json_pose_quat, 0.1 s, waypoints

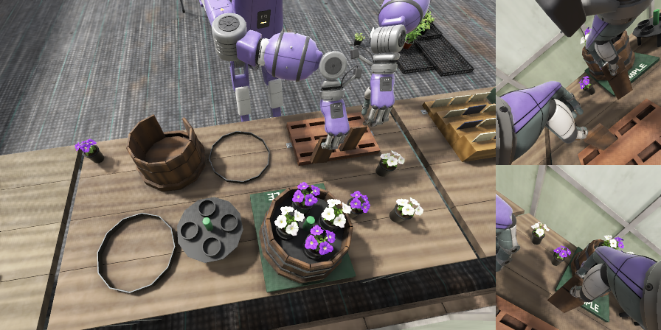R 618 38 208, 0 0 -100, 99 -12 0, 7, tips 16 36 124, 20 58 126, 4 57 125, -13 56 122. L 569 180 217, 0 0 -100, -97 24 0, 26, tips 15 -26 124, 22 -67 125, 4 -68 125, -13 -68 122. Base. Camera 996 -317 838, -50 12 -86, 27 96 -3
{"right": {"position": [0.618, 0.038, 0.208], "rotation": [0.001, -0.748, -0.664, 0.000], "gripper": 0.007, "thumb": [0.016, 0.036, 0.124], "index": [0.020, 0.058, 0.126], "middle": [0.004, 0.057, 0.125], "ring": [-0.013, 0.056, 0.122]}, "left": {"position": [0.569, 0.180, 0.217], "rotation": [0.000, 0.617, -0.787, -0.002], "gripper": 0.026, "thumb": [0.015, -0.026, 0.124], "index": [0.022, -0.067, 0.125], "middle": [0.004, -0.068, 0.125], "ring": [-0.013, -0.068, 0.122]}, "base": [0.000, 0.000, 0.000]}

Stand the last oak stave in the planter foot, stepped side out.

{"right": {"position": [0.620, 0.036, 0.209], "rotation": [0.001, -0.747, -0.665, 0.001], "gripper": 0.000, "thumb": [0.016, 0.054, 0.117], "index": [0.020, 0.045, 0.121], "middle": [0.004, 0.054, 0.123], "ring": [-0.012, 0.053, 0.121]}, "left": {"position": [0.563, 0.174, 0.155], "rotation": [0.000, 0.658, -0.753, -0.002], "gripper": 0.023, "thumb": [0.015, -0.028, 0.124], "index": [0.021, -0.064, 0.125], "middle": [0.004, -0.065, 0.125], "ring": [-0.012, -0.064, 0.122]}}
